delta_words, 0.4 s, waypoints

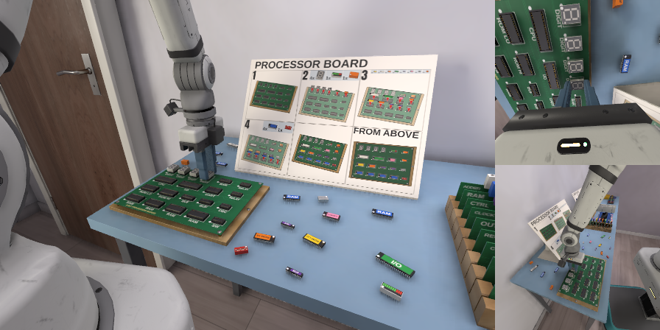R -112 287 566, 0 100 0, 44 0 90, 24. Base. Camera 324, -3 44 90, 100 6 0

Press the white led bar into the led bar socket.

R up 1 tipaway 0 open 11
